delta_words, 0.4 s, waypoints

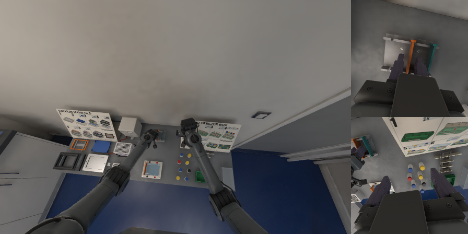R 67 774 234, 0 100 0, 100 0 -9, 94. L -160 996 317, 3 96 29, 100 0 -10, 28. Base. Camera 1038, 0 89 45, 100 0 0

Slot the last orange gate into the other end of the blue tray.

R right 0 L right 0 close 28
